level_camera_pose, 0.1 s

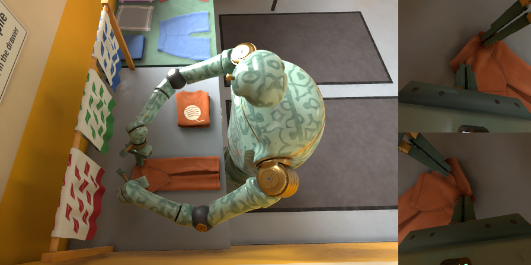R -292 1049 316, -11 91 -41, -93 5 37, 4. L -293 1051 227, -13 91 39, 91 -5 41, 2. Base. Camera 1896, -1 91 41, 100 1 0
R427762329489591459407505537004 L427763307487591539591495541002 B500500500

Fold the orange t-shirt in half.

R429759329488592462406502533002 L429760307486592536592499538001
